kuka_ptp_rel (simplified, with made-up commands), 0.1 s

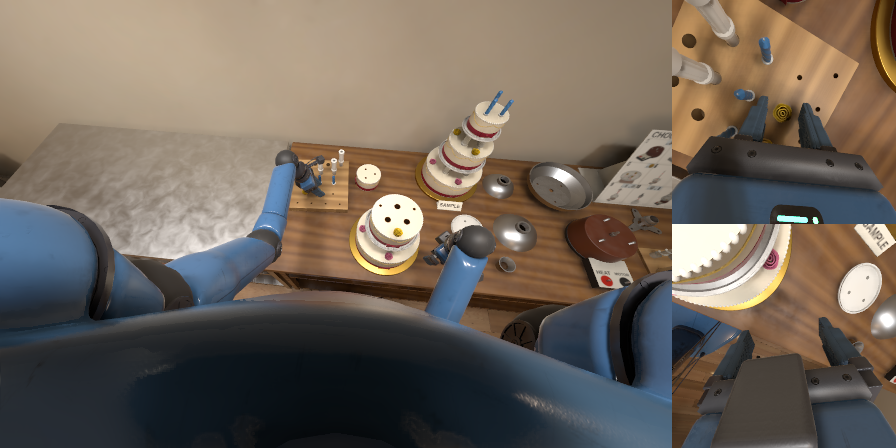R joints 17 -15 136 0 -105 -60, 356 -302 166, 24 -8 -97, 65 -73 22, 94. L joints 1 24 66 25 -82 109, 616 133 64, 16 -41 -90, -93 -37 0, 44. Torso joints 710. Base. Camera 91 7 854, 42 5 -90, 11 -99 0

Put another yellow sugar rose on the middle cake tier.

L: PTP_REL {A1 0.06, A2 -0.03, A3 -0.71, A4 0.09, A5 0.80, A6 -0.48}
L: GRIP(21.2)
